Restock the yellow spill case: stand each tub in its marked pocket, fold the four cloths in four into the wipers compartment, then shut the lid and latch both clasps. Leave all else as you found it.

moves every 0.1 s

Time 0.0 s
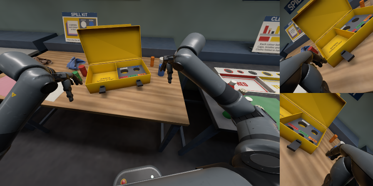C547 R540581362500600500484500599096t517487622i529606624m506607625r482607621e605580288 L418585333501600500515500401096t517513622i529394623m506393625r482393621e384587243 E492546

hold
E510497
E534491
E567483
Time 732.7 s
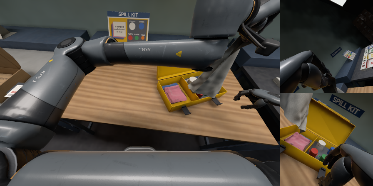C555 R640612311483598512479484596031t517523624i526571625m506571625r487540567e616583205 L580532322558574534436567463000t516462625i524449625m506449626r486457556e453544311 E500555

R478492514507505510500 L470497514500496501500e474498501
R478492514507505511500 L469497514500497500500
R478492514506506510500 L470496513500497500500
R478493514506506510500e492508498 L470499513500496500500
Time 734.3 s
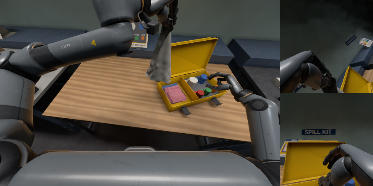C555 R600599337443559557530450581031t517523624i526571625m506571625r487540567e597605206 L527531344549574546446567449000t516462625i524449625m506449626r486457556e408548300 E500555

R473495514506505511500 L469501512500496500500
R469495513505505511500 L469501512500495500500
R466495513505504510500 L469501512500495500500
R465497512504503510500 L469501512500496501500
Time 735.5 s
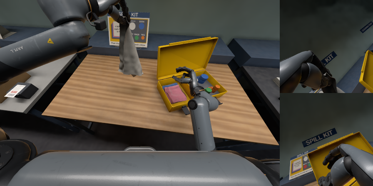C555 R553596349429529564552461576031t517523624i526571625m506571625r487540567e569619215 L486534361538574556459567439000t516462625i524449625m506449626r486457556e385546276 E500555

R463502505500498507500e486503505 L472506512500495500500
R463502505500498507500e485503506 L474506511500495500500
R463502505499498507500e485503506 L477506510500495500500
R465502505499498507500e485502507 L478506510500495500500
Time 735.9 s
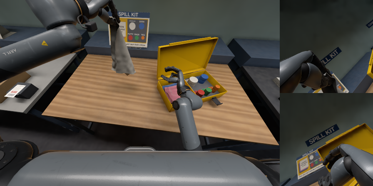C555 R539596351425523562554467578031t517523624i526571625m506571625r487540567e563621217 L476537365534574558463567436000t516462625i524449625m506449626r486457556e381545270 E500555

R467502505499499506500e485502506 L479506510500495500500
R470503504499499505500 L480505510500495500500
R474502504500499505500 L482504508500496500500
R479501503500499504500 L485504506500497500500
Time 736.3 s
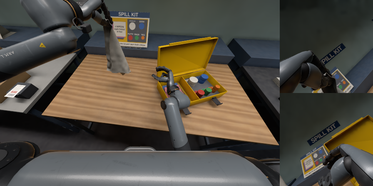C555 R525597353422517560555472579031t517523624i526571625m506571625r487540567e555621219 L467539369530574560467567434000t516462625i524449625m506449626r486457556e380545266 E500555

R483501502500499503500 L488503505500497500500
R488500502500499502500e496500503 L491502504
R492500501500499502500e501501503 L495501503500499501500
Re501500501 L498501502
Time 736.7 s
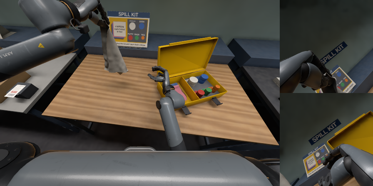C555 R520597354421514559555474580031t517523624i526571625m506571625r487540567e552621220 L463540371528574561469567433000t516462625i524449625m506449626r486457556e379545265 E500555

L500500500500499500500
hold
R500500500
L500500500
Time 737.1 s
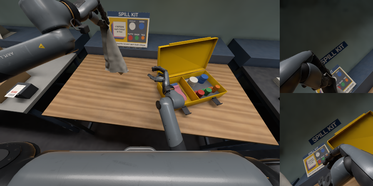C555 R520597354421514559555474580031t517523624i526571625m506571625r487540567e552621220 L463540371528574561469567432000t516462625i524449625m506449626r486457556e379545265 E500555

hold
hold
hold
hold
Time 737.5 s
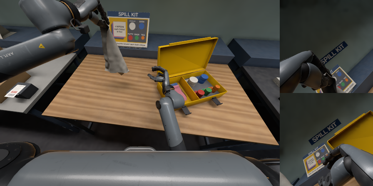C555 R520597354421514559555474580031t517523624i526571625m506571625r487540567e551621220 L463540371528574561469567432000t516462625i524449625m506449626r486457556e379545265 E500555

hold
hold
L500500500
hold
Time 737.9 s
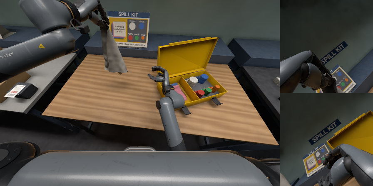C555 R520597354421514559555474580031t517523624i526571625m506571625r487540567e551621220 L463541371528574561469567432000t516462625i524449625m506449626r486457556e379545265 E500555

hold
hold
hold
hold
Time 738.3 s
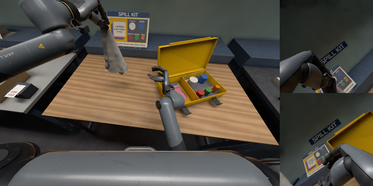C555 R520597354421514559555474580031t517523624i526571625m506571625r487540567e551621220 L463541371528574561469567432000t516462625i524449625m506449626r486457556e379545265 E500555

hold
hold
hold
hold
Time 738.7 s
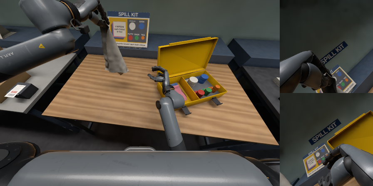C555 R520597354421514559555474580031t517523624i526571625m506571625r487540567e551621220 L463541371528574561469567432000t516462625i524449625m506449626r486457556e379545265 E500555

hold
hold
hold
hold
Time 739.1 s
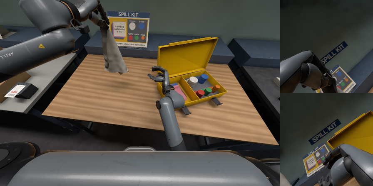C555 R520597354421514559555474580031t517523624i526571625m506571625r487540567e551621220 L463541371528574561469567432000t516462625i524449625m506449626r486457556e379545265 E500555

hold
hold
hold
hold
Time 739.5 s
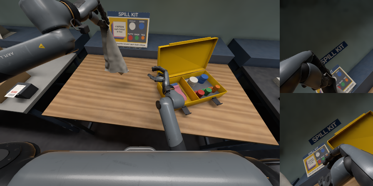C555 R520597354421514559555474580031t517523624i526571625m506571625r487540567e551621220 L463541371528574561469567432000t516462625i524449625m506449626r486457556e379545265 E500555

hold
hold
hold
hold
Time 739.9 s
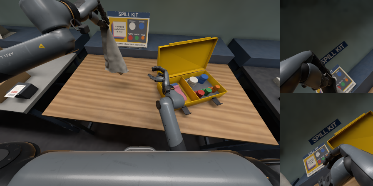C555 R520597354421514559555474580031t517523624i526571625m506571625r487540567e551621220 L463541371528574561469567432000t516462625i524449625m506449626r486457556e379545265 E500555

hold
hold
hold
hold
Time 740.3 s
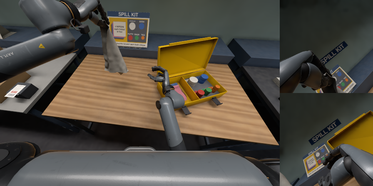C555 R520597354421514559555474580031t517523624i526571625m506571625r487540567e551621220 L463541371528574561469567432000t516462625i524449625m506449626r486457556e379545265 E500555

hold
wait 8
Re508501501
Re518502503
Re523501504
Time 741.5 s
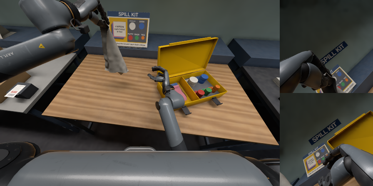C555 R520597354421514559555474580031t517523624i526571625m506571625r487540567e555622221 L463540371528574561469567432000t516462625i524449625m506449626r486457556e379545265 E500555

Re523500505
R500500500e521500505
Re520500505
Re520499506
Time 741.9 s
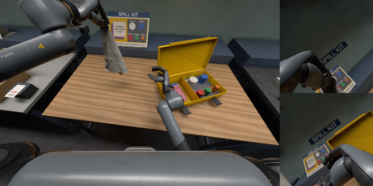C555 R520597354421514559555474580031t517523624i526571625m506571625r487540567e564622223 L463540371528574561469567432000t516462625i524449625m506449626r486457556e379545265 E500555

Re520498506
Re520497506
Re521496507
Re522496508
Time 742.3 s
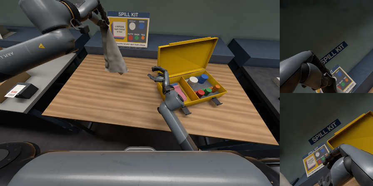C555 R520598354421514559555474580031t517523624i526571625m506571625r487540567e573621226 L463540371528574561469567432000t516462625i524449625m506449626r486457556e379545265 E500555

Re524495509
R500500500500501500500e519495507
R500499499e506498502 L501500500500499500500
R499500499500501501500e497501498 L502500500500497500500
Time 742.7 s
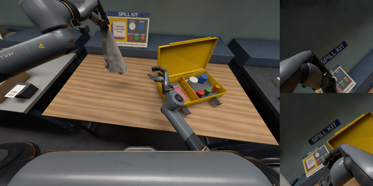C555 R520597354421515560555474579031t517523624i526571625m506571625r487540567e580619228 L463540371527574561469567432000t516462625i524449625m506449626r486457556e379545265 E500555

R498500498500502501500e492502496 L503500499500496500500
R498500498501503500500e490502495 L504499500500495500500
R498500498501503500500e488503494 L505500500500495500500
R498500498500503500500e486503494 L506501500500494500500
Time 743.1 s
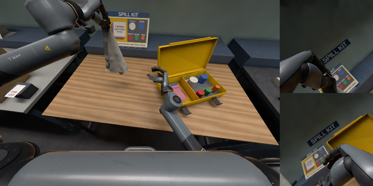C555 R519598353423514563558474577031t517523624i526571625m506571625r487540567e576620226 L465541371523574563474567430000t516462625i524449625m506449626r486457556e380548268 E500555

R497500497500503500500e484503492 L506501500501492500500
R496500496501504500500e483503492 L506500500501491500500
R496500496501505500500e484502492 L507500500500491500500
R497501497501505500500e485501493 L508500500500491500500
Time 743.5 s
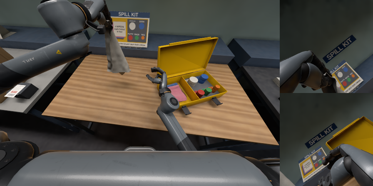C555 R518598352428513568563473573031t517523624i526571625m506571625r487540567e569621223 L467541372515574566483567428000t516462625i524449625m506449626r486457556e384551275 E500555

R496501497501505500500 L509500500500491500500
R495501496501505500500e486501493 L508500500500491500500
R495500495501505500500e491500495 L507500500500490500500
R495500495501506500500e495500497 L508500500501490500500
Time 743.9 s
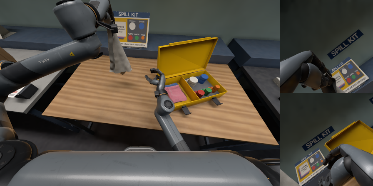C555 R516598350433512573568472567031t517523624i526571625m506571625r487540567e563621220 L470541372506574567494567426000t516462625i524449625m506449626r486457556e389553282 E500555

R495501495501506500500e497500498 L508501500500491500500
R495501495501506500500e499500500 L508501500500491500500
R494500495501506500500e501500502 L508501500500491500500
R494500496501506500500e501500503 L508500500500490500500
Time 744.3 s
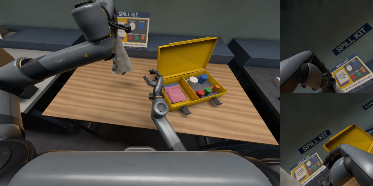C555 R514598349439512579574471561031t517523624i526571625m506571625r487540567e563621220 L473541372498574568502568426000t516462625i524449625m506449626r486457556e396554290 E500555

R495501496501506501500e501501503 L508501501500490500500
R495501496501506500500e500501504 L508501501500491500500
R495500496501506500500e499501504 L508501501500491500500
R494500495501506500500e499501504 L508500500500491501500
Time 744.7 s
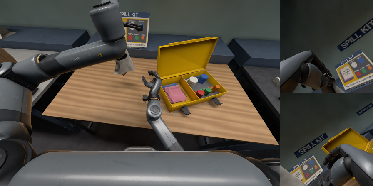C555 R512598347448510585580471553031t517523624i526571625m506571625r487540567e562622221 L476542372487573567514568428000t516462625i524449625m506449626r486457556e404554297 E500555

R494501495501506500500e499501504 L508501500500490501500
R494501496501506500500e498501505 L508500500500490500500
R495500496501506500500e497501505 L508500501500491500500
R495500496501506500500e497501505 L508501501500491500500
